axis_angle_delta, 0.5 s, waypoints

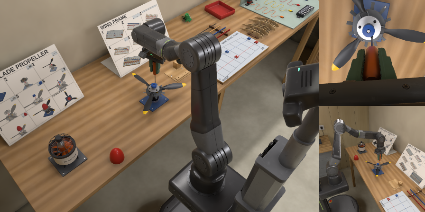R 528 -141 195, 0 0 -100, 97 26 0, 20. Base. Camera -211 548 1068, 48 -47 -75, -70 -72 0

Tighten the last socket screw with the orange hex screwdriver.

position: -0.1 0.0 -0.2; rotation: 0.00 0.01 -1.00 12.3; gripper: 0.0
